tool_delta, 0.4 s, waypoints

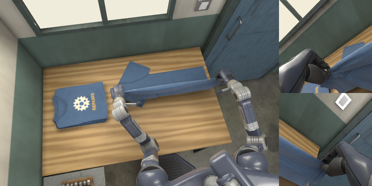R 507 1123 582, -6 93 35, -15 -35 92, 0, tips 16 38 125, 22 51 126, 5 50 126, -12 47 122, -27 49 109. L -94 1123 478, -6 94 34, 16 35 -92, 0, tips 15 -36 125, 22 -51 126, 2 -50 126, -12 -47 122, -28 -49 110. Base. Camera 1314, 1 92 39, 100 -2 0

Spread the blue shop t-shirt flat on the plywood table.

R500457518499500499500t505538480i497477489m500489494r500500500l500500500 L500543518501500500500t505460479i497524488m503512494r500500500l500499500 B500500500
